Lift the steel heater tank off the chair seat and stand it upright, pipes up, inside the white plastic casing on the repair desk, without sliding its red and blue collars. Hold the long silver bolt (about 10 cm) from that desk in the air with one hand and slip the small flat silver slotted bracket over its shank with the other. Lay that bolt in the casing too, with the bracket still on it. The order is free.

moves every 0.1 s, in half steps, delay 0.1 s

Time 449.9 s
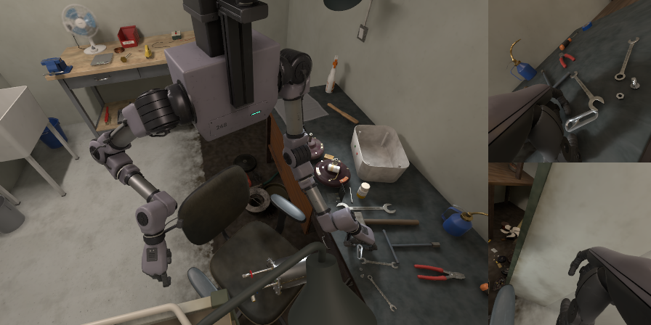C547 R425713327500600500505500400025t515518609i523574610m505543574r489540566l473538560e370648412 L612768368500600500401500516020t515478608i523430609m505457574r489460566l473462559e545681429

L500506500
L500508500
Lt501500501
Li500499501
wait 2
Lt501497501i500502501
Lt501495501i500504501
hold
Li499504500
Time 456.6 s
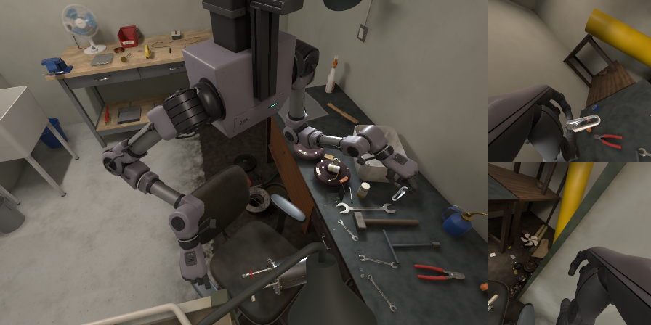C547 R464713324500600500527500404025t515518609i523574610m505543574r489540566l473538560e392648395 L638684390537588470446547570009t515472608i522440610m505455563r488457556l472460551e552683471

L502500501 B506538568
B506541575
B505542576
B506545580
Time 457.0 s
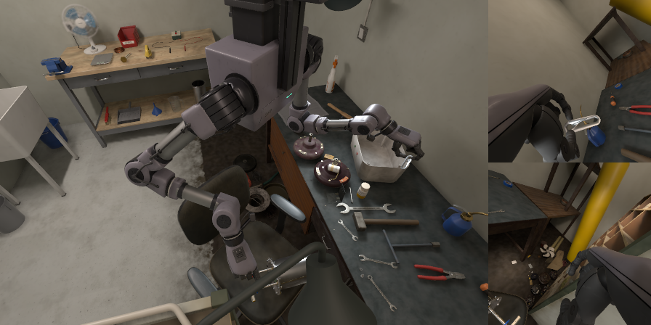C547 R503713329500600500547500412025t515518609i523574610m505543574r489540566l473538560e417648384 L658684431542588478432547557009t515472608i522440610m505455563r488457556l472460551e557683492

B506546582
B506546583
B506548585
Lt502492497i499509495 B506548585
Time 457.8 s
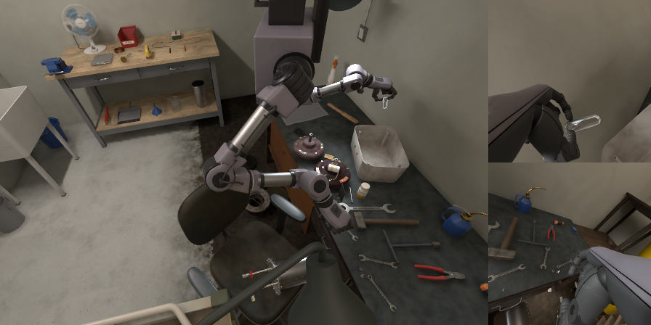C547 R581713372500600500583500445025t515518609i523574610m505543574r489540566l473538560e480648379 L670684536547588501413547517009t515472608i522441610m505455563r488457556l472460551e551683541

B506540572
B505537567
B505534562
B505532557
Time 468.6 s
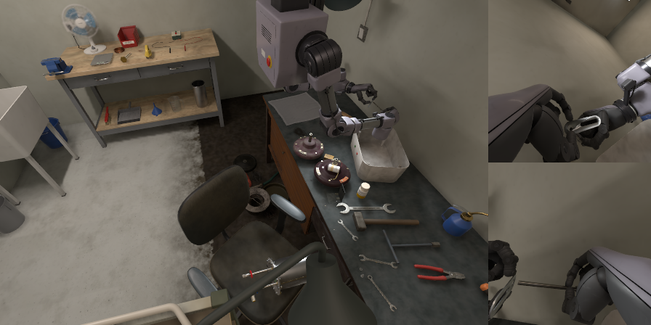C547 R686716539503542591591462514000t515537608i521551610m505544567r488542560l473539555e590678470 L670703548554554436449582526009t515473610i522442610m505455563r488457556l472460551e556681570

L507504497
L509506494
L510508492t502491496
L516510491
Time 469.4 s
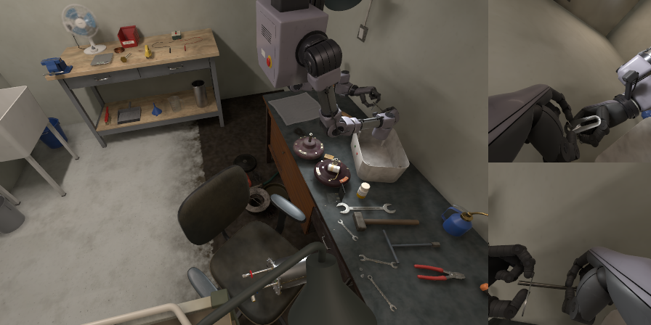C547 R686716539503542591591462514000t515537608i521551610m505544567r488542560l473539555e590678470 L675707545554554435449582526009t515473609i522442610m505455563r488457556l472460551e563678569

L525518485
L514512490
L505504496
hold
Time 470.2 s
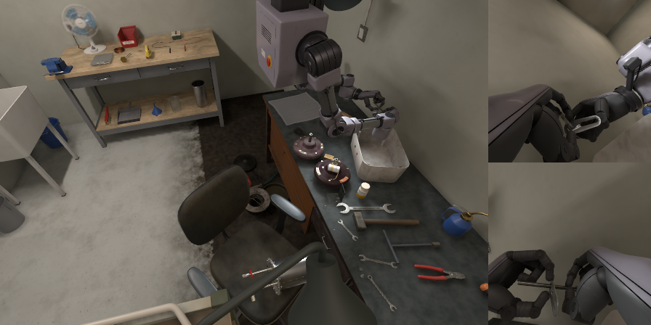C547 R686716539503542591591462514000t515537608i521551610m505544567r488542560l473539555e590678470 L680711542554554436449582526009t515473609i522441610m505455563r488457556l472460551e570676569

hold
Lt500502500i500499500
Lt500503500i501494500m500501504r500502503l500501503
Lt500505500i501491500m500501506r500501505l501502505
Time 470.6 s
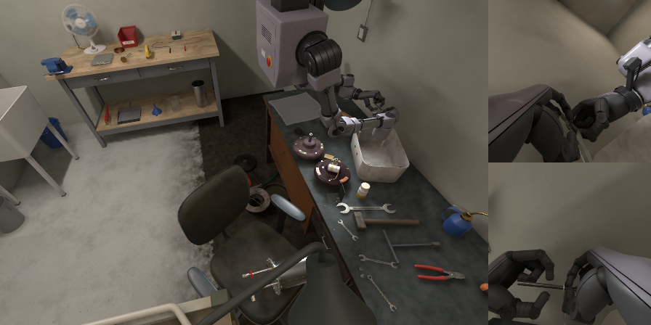C547 R686716539503542591591462514000t515537608i521551610m505544567r488542560l473539555e590678470 L680711542554554436449582526011t515474609i522441610m505455563r488457556l472460551e570676569

Lt500506500i501489500m500500507r500501505l501502506
Lt501504499m500500506r500501506l500501505
Lt500501499m500500505
L496498502t500499500i500499500m500500504r500501504l500500502
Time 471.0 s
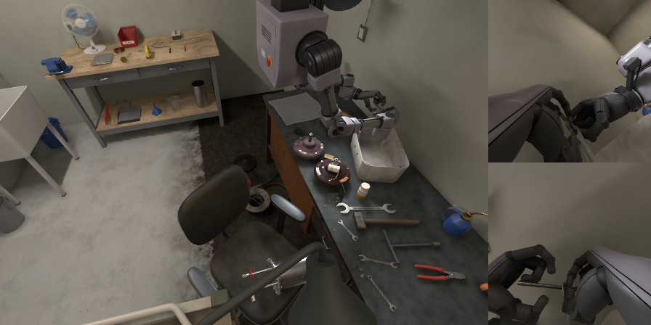C547 R686716539503542591591462514000t515537608i521551610m505544567r488542560l473539555e590678470 L680711542554554436449582526022t515480609i523430610m505456570r488459562l473462557e570676569

L482486512t500499500r500501502
L464474524
L450464531
L443460536t500501500i500498500
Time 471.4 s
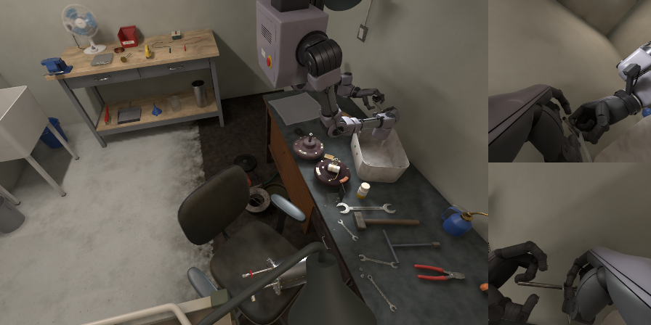C547 R686716539503542591591462514000t515537608i521551610m505544567r488542560l473539555e590678470 L675707545554555436449582526022t515479609i523429610m505456574r489460566l473462559e561679569

L446460546503494502500
L451462553507488505500
L461470556508484506500t500504500i500497500
R499500497 L472476558512480508500t500502500i500499500
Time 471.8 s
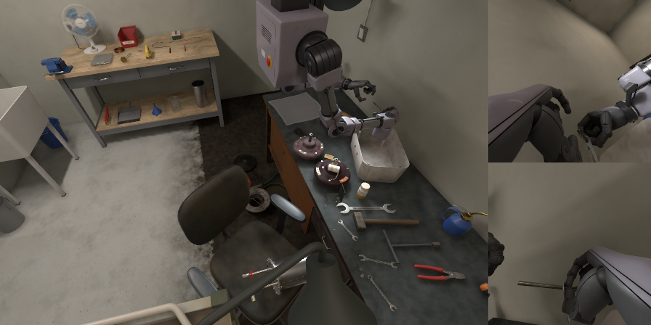C547 R686716539503542591591462514000t515537608i521551610m505544567r488542560l473539555e590678470 L664698555556558441445579526023t515480609i523427610m505456574r489460566l473462559e546682573

R497498486493496500500 L477480557513478509500t500504500i500496500
R492494473487490501500 L480482557513476509500t500501500i500499500
R489492456480484501500 L480484557513476509500t500504502i500496502
R484492445474480502500 L480484557514476507500t500501500i500500499
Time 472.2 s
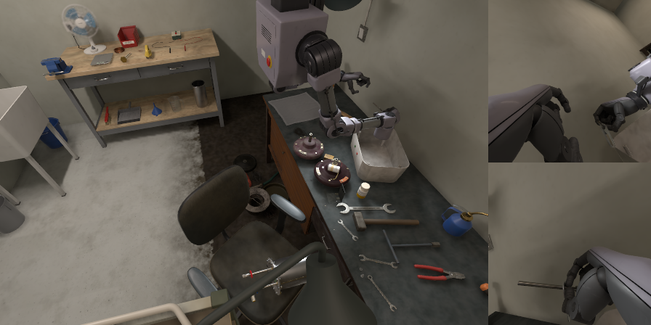C547 R684715535498547588590463521000t515537608i521551610m505544567r488542560l473539555e589679467 L659694569560567457436573523028t515483609i524424610m505456574r489460566l473462559e537683575

R485490441474478502500 L480484557514476507500t500504503i500497503
R485490441473478501500 L480484557515476510500
R486494439472478502500 L482484558515476510500t500506507i500495507
R485500441472478502500 L482484558515478510500t500503504i500499501
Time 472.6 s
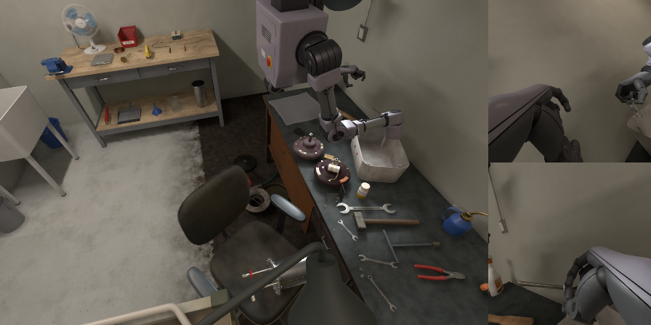C547 R681714522485564576586470542000t515537608i521551610m505544567r488542560l473539555e589679460 L654691582561575474427566519034t515488612i524420613m505456574r489460566l473462559e531683576

R483506440472478502500 L479484558515476510500t500503505i500496505
R484510443473478501500 L480486557515476510500t500501502i500498502
R483512440473476501500 L482486558515476510500t500504505i500495506
R486514439472476502500 L482486558515476510500t500503504i500499502
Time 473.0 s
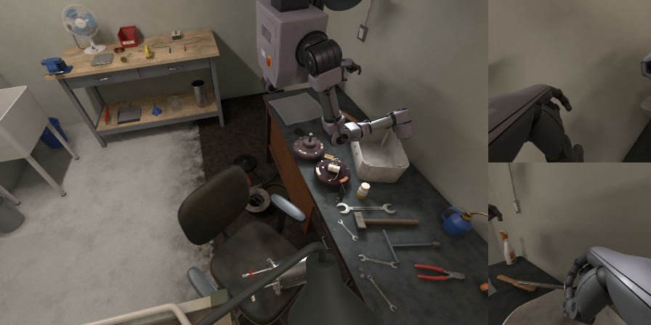C547 R677716508474578557578482560000t515537608i521551610m505544567r488542560l473539555e592678453 L650688595559581493420559512040t515491617i524416618m505456574r489460566l473462559e528682578

R487516442472478502500 L482486558515476510500t500504505i500496505
R483518440472478502500 L481486560515476510500t500501502i500499501
R482518441472478502500 L482484558515476510500t500503503i500496504
R484518443472478502500 L482486558515476510500t500501501i500499502
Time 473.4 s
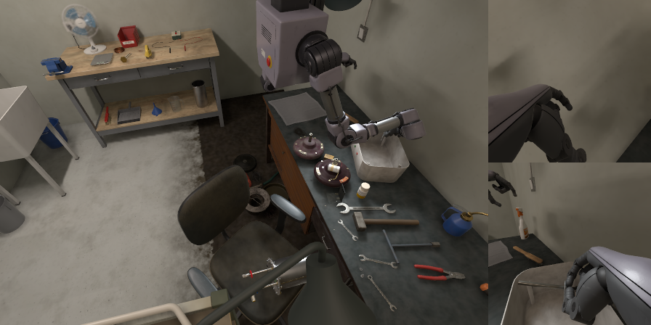C547 R673720495465587535567497574000t515537608i521551610m505544567r488542560l473539555e595677449 L645684608553584510415552504046t515495623i524412623m505456574r489460566l473462559e527682581

R484518443472476502500 L483486559515476510500t500503501i500496502
R481518443472476502500 L483486556515478510500t501501501i500500501
R483518447474480502500 L485490546512482508500t500504501i500497501
R485516451476482500500 L490492535508486506500t500507500i500494500
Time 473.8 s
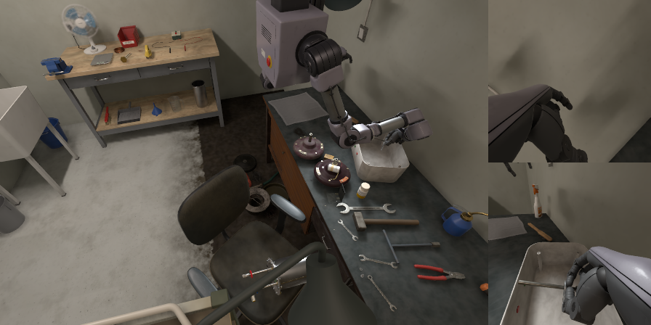C547 R669723483460591514555512583000t515537608i521551610m505544567r488542560l473539555e597676449 L642681619545586525412547495051t515498624i525409625m505456574r489460566l473462559e527681584

R489512463480486501500 L495496518505492503500t500509500i501491500
R493508475487490501500 L498498506t501510499i501490499
R496504488 Lt501508499i501493499
R498502496497498501500
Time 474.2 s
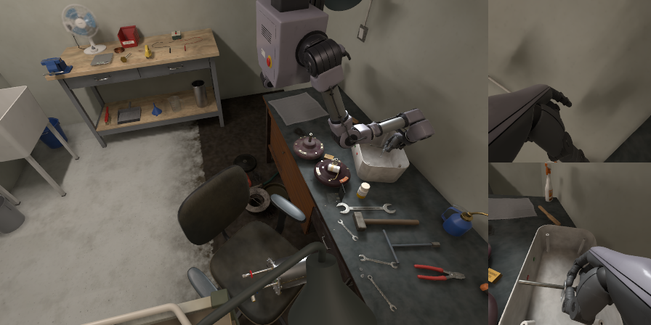C547 R667726474459591497546524585000t515537608i521551610m505544567r488542560l473539555e597675449 L640680624541586531411545491065t515508624i525399626m505456574r489460566l473462559e528681586

R500500500
hold
hold
R500504500
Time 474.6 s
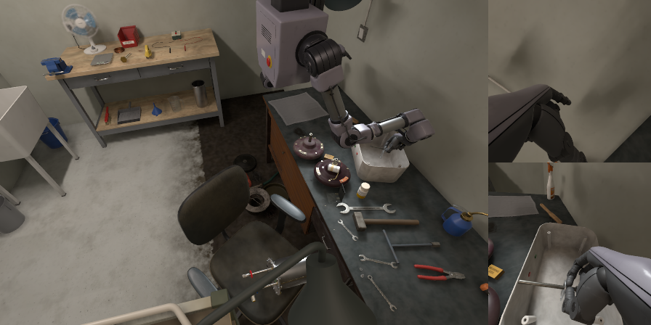C547 R667726473459591495545525586000t515537608i521551610m505544567r488542560l473539555e597675449 L640680624541586531411545491072t515512623i526395625m505456574r489460566l473462559e528681586

R500526500
R499550497499500497500
R498572496
R499582494499500497500
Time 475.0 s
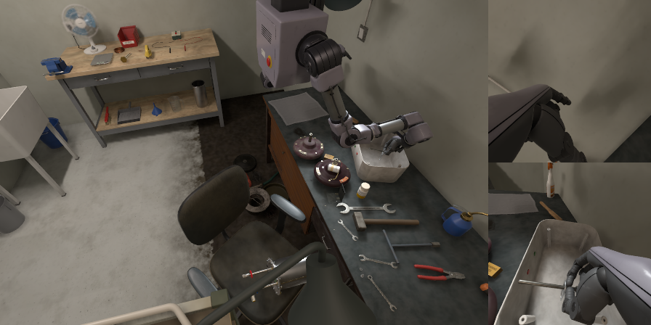C547 R667732473460591495546525586000t515537608i521551610m505544567r488542560l473539555e597676450 L640680624541586531411545491072t515512623i526395625m505456574r489460566l473462559e528681586

R499586494501500496500
R499582497499500494500
R500562507499500494500
R502540521499500494500
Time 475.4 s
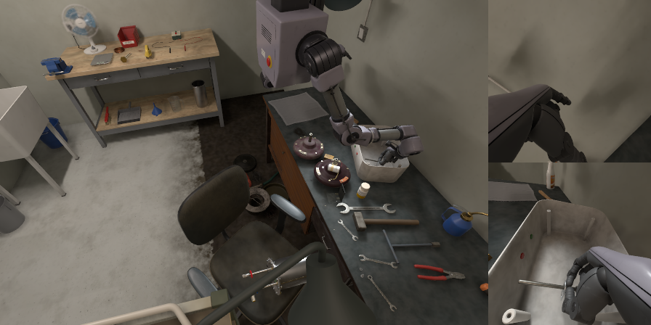C547 R666752472462592495546524586000t515537608i521551610m505544567r488542560l473539555e601674453 L640680624541586531411545491072t515512623i526395625m505456574r489460566l473462559e528681586

R504524529499500494500
R506518531499500494500
R502520521498500492500
R501524513498500489500
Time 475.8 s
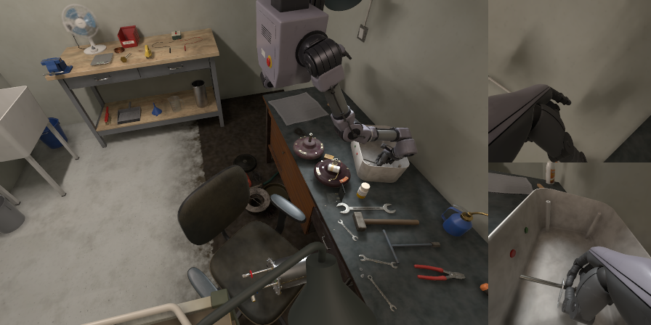C547 R668757478466594494547522586000t515537608i521551610m505544567r488542560l473539555e602674458 L640680624541586531411545491072t515512623i526395625m505456574r489460566l473462559e528681586

R498526503497502486500 L500500500
R499526502497502486500
R499524502497500486500
R499522502499500487500
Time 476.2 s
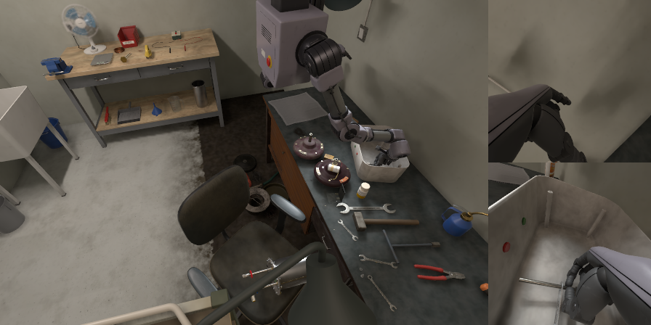C547 R668763479475596493549519585000t515537608i521551610m505544567r488542560l473539555e599675459 L640680624541586531411545491072t515512623i526395625m505456574r489460566l473462559e528681586

R498514499498500492500
hold
R502500501
hold
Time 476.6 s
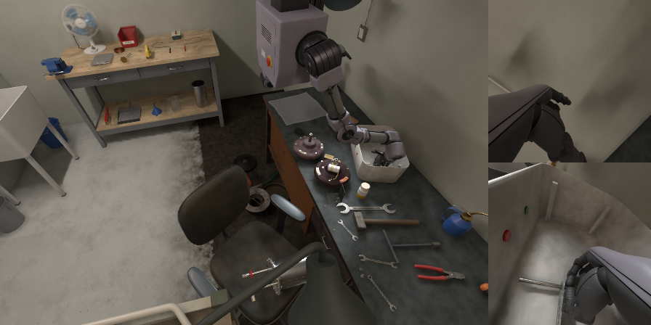C547 R668765479479598492550517585000t515537608i521551610m505544567r488542560l473539555e597676459 L640680624541586531411545491072t515512623i526395625m505456574r489460566l473462559e528681586

Ri500497498
Rt500501499i500499499
Rt500499500i500501500
hold
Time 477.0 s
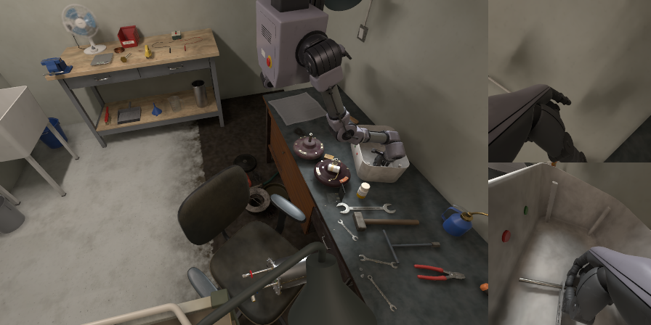C547 R668765479479598492550517585000t515537608i521551610m505544567r488542560l473539555e597676459 L640680624541586531411545491072t515512623i526395625m505456574r489460566l473462559e528681586

Rt500499500i500501500
Rt500498500i500501500
Rt500497500i500503500
Rt500494500i501508500m500500502r500499502l500499501
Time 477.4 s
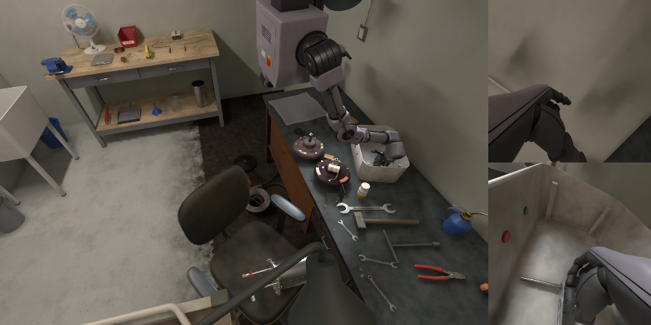C547 R668765479479598492550517585000t515536608i521553610m505544567r488542560l473539555e597676459 L640680624541586531411545491072t515512623i526395625m505456574r489460566l473462559e528681586

Rt500491501i501511500m500500504r500499504l500499503
Rt500489501i501513500m500500505r500499504l500499504
Rt500492500m500500504r500499503
Rt500496499m500500503r500500502
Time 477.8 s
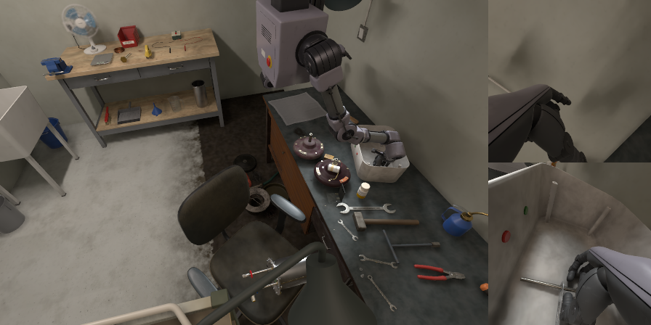C547 R668765479479598492550517585015t515525609i523566610m505544572r489540564l473538558e597676459 L640680624541586531411545491072t515512623i526395625m505456574r489460566l473462559e528681586

Rt500500499i500502500l500500501
Rr500500501
R500498500
R500486500
R500470500
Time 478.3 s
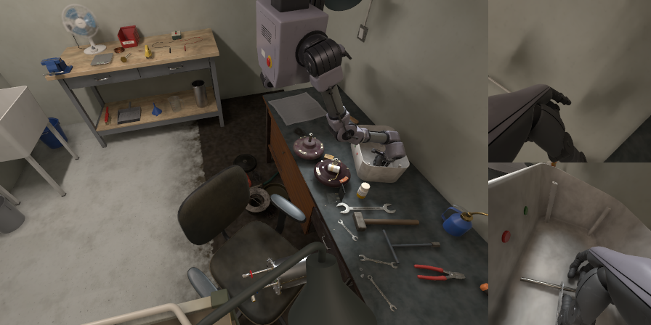C547 R668765479479598492550517585018t515524608i523569610m505544574r489540566l473538559e597676459 L640680624541586531411545491072t515512623i526395625m505456574r489460566l473462559e528681586

R500458500
R500450500502500501500
R501436498
R501422498
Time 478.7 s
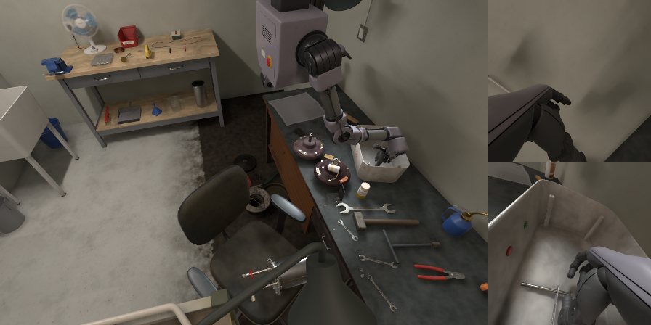C547 R668755479479598493550517585018t515524608i523569610m505544574r489540566l473538559e591678457 L640680624541586531411545491072t515512623i526395625m505456574r489460566l473462559e528681586

R500412500
R500404500
R500400500
R500404500
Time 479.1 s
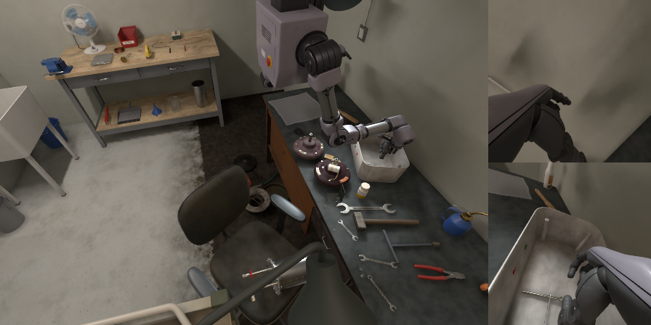C547 R668735479480598493550517585018t515524608i523569610m505544574r489540566l473538559e588680454 L640680624541586531411545491072t515512623i526395625m505456574r489460566l473462559e528681586

R500408500
R500422500
R502438501
R502458501
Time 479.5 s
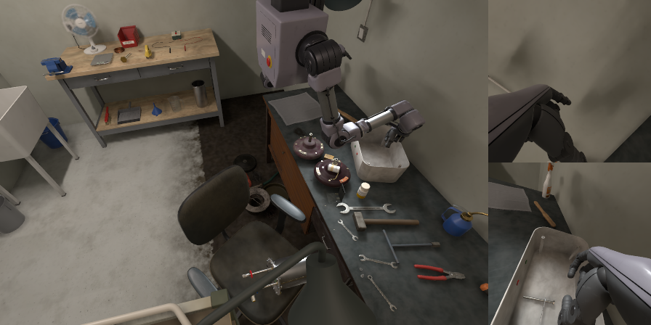C547 R668717479480598493550517585018t515524608i523569610m505544574r489540566l473538559e589679452 L640680624541586531411545491072t515512623i526395625m505456574r489460566l473462559e528681586

R501478498
hold
R500500500
hold
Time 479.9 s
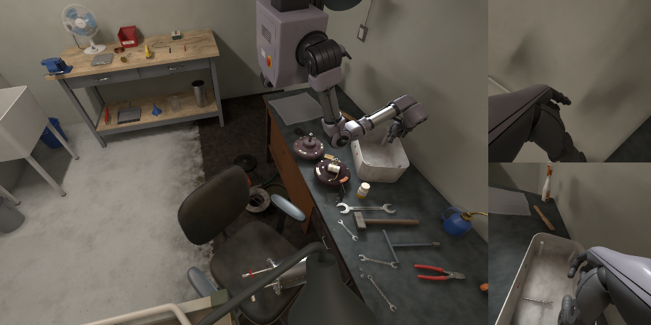C547 R668713479479598493550517585018t515524608i523569610m505544574r489540566l473538559e590679452 L640680624541586531411545491072t515512623i526395625m505456574r489460566l473462559e528681586

hold
Lm500500504r500500501
Li500499500m500497521r500502513l501502506
Lm500475542r500489539l500499527
Lm500452544r497453553l496475546
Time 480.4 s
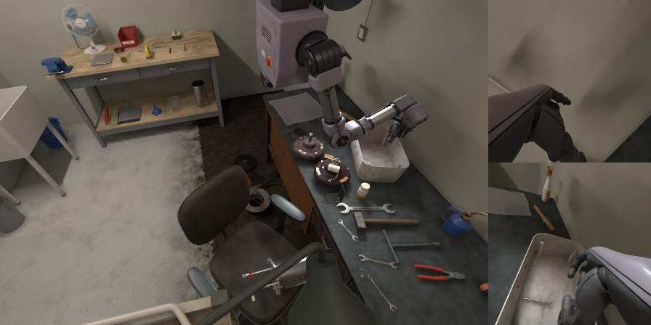C547 R668713479479598493550517585018t515524608i523569610m505544574r489540566l473538559e590679452 L640680624541586531411545491074t515513623i526396625m505452598r489462583l474465569e528681586

Lm500443527r495436540l489443539
Lm500467510r496453516l488441517
Lm500482500r498476500
Lm500493499r499489498l497485494
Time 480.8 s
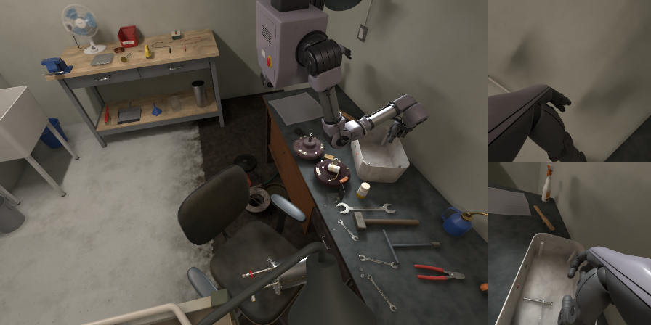C547 R668713479479598493550517585018t515524608i523569610m505544574r489540566l473538559e590679452 L640680624541586531411545491096t515512623i526396625m505399626r485401623l462404606e528681586

R497500498t500499500i500502500 Ll499493497
R480500486495502504500
R458500473490506508500t500498500 Ll500499500
R436500458488512511500t500497500i500503500 Ll500499500
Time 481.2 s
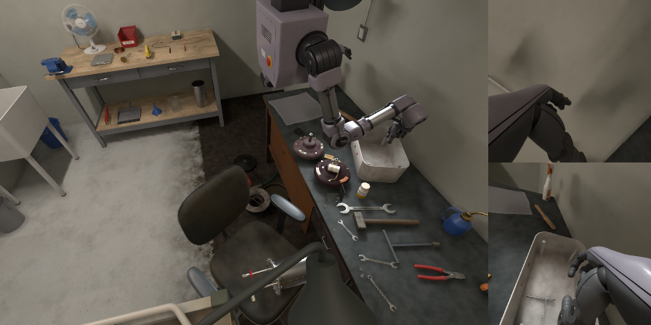C547 R664713476476597490551521583020t515523608i523571610m505544574r489540566l473538559e587680450 L640680624541586531411545491096t515512623i526396625m505394625r484394622l460398603e528681586

R422502448484514513500i500501500
R411502443481514514500t500495500i500504500
R409502445481514514500t500498501i500501500
R409502445483514515500t500496501i500504500
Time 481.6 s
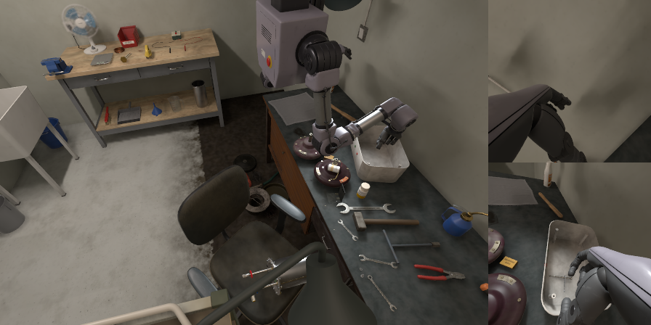C547 R645713464467592481557536574026t515518608i523574610m505544574r489540566l473538559e573681442 L640680624541586531411545491096t515512623i526396625m505394625r484393622l460397603e528681586

R408502443481514514500t500499500i500501500
R407502445481512514500t500496501i500504501
R409502449481512514500t500500499i500501500
R408500446479512512500t500497502i500503502
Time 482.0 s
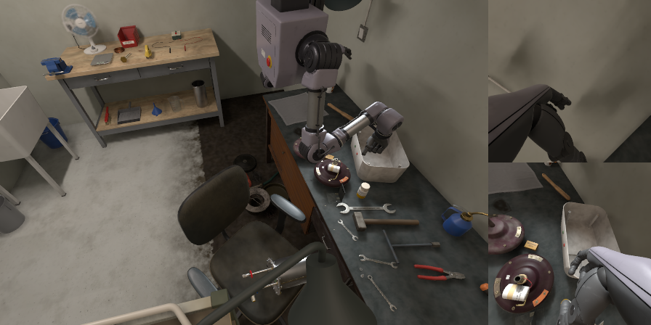C547 R625713452456586472560551562030t515516609i524577610m505544574r489540566l473538559e558679431 L640680624541586531411545491096t515512623i526396625m505394625r484393622l460397603e528681586

R407502445479510512500t500497502i500503502
R406502447479510512500t500495506i500506507
R404502448480510511500i500502502
R403502450480510511500t500496505i500503504
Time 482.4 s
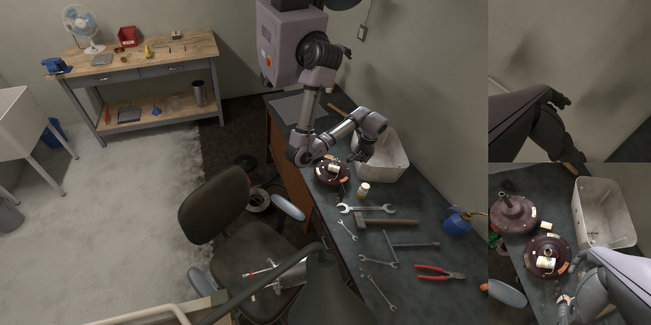C547 R605713440447577464560564548037t515511614i524582616m505544574r489540566l473538559e541672420 L640680624541586531411545491096t515512623i526396625m505394625r484393622l460397603e528681586

R404502448480510511500t500499502i500501501
R408502451479508510500t500496505i500505506
R407504452479508510500i500501502
R409508456480508508500t500496505i500503505
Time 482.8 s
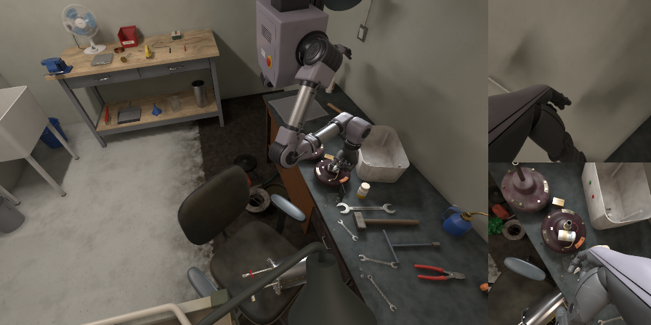C547 R584713429440567457558574534043t515507619i524586620m505544574r489540566l473538559e525660412 L640680624541586531411545491096t515512623i526396625m505394625r484393622l460397603e528681586

R414510455480506508500i500500501
R418514457480506508500t500497504i500504505
R426516463481506506500t500500501i500501502
R440514471485504504500t500499502i500504503
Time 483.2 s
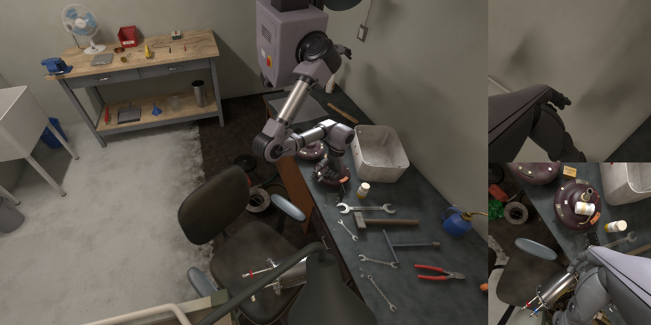C547 R566716420434557451556581520047t515504624i524589624m505544574r489540566l473538559e511650412 L640680624541586531411545491096t515512623i526396625m505394625r484393622l460397603e528681586

R456510479491502503500t500494501i500506501
R478504490494500501500t501491501i501509501
Rt501490500i501508500
R500500500t500494500
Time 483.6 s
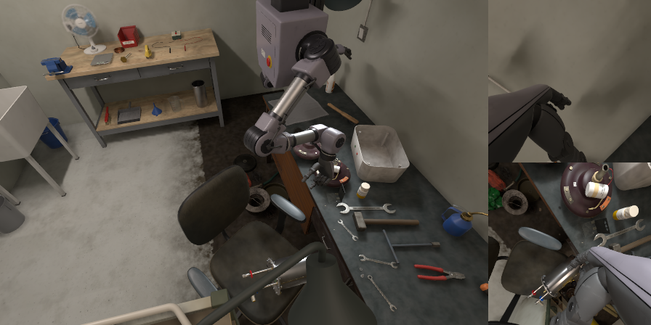C547 R560717417433554449555582515058t515497625i525597626m505544574r489540566l473538559e507647414 L640680624541586531411545491096t515512623i526396625m505394625r484393622l460397603e528681586

Ri500502500
hold
B498497498
B496493493
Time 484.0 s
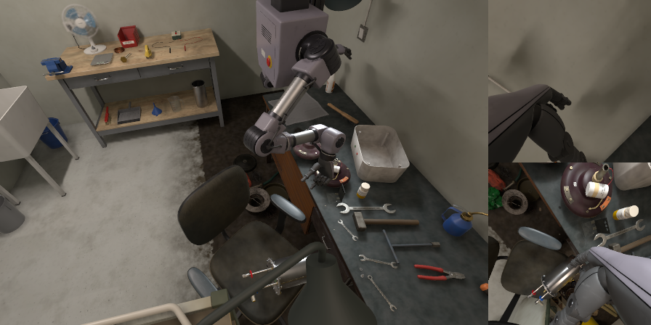C547 R560717417433554449555582515064t515493624i525600625m505544574r489540566l473538559e506647413 L640680624541586531411545492096t515512623i526396625m505394625r484393622l460397603e528681586

B493488488
B490483484
B487477480
B484473475
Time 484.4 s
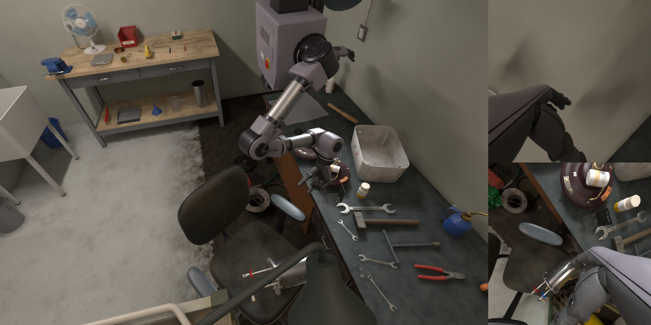C547 R553717409431554452555582513064t515493624i525600626m505544574r489540566l473538559e500647407 L643680612542586530411545496096t515512623i526396625m505394625r484393622l460397603e529681579

B480468470
B478464467
B476460464
B473456459
